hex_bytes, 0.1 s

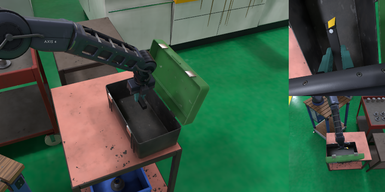R -8 801 835, -7 98 16, 91 0 42, 20. Camera 1579, 1 69 73, 100 -2 0

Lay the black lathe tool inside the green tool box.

7BF7F9922800800800FFF
